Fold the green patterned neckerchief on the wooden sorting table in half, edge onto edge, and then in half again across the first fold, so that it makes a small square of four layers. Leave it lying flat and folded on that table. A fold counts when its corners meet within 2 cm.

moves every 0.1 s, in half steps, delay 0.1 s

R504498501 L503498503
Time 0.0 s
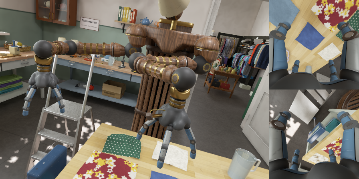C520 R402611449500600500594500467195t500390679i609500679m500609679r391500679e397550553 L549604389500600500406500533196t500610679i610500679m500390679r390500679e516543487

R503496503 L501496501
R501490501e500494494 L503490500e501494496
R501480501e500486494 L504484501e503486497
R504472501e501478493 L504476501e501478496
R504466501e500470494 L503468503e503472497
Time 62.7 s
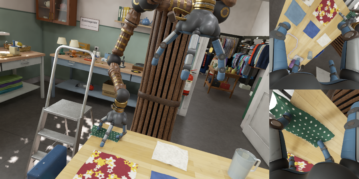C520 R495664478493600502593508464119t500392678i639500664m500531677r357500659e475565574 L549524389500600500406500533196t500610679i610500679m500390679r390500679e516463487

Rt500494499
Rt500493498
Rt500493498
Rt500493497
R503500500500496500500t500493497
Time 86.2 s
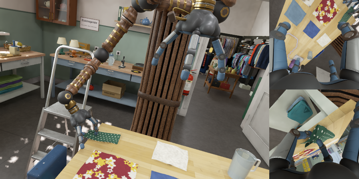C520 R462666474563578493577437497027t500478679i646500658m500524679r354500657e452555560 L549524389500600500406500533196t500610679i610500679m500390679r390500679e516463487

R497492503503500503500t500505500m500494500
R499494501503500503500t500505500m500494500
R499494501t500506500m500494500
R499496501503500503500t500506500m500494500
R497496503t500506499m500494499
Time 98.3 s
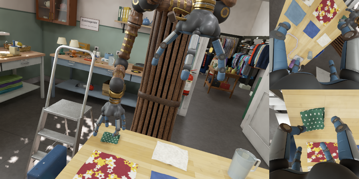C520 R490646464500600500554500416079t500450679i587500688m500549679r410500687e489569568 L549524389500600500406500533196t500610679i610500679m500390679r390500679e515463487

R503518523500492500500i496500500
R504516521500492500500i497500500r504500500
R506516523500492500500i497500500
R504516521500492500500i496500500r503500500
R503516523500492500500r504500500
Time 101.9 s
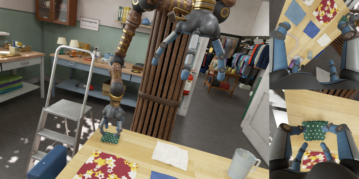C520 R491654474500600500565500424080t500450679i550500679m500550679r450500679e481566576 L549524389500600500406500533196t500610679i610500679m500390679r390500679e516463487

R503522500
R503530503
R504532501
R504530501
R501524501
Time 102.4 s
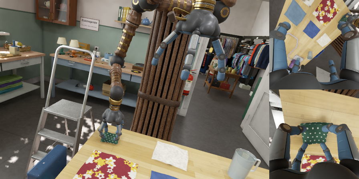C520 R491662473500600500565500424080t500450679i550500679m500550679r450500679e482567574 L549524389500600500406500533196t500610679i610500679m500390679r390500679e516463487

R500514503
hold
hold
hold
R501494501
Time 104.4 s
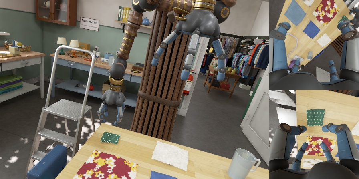C520 R489627464500600500565500424080t500450679i550500679m500550679r450500679e488569567 L549524389500600500406500533196t500610679i610500679m500390679r390500679e515463487

hold
hold
hold
hold
hold
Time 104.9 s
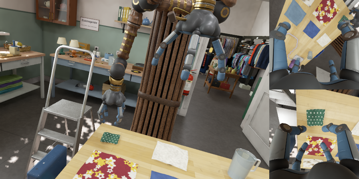C520 R489627464500600500565500424080t500450679i550500679m500550679r450500679e488569567 L549524389500600500406500533196t500610679i610500679m500390679r390500679e515463487

hold
hold
hold
hold
hold
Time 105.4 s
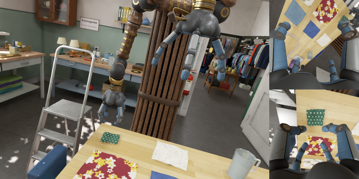C520 R489627464500600500565500424080t500450679i550500679m500550679r450500679e488569567 L549524389500600500406500533196t500610679i610500679m500390679r390500679e515463487

done
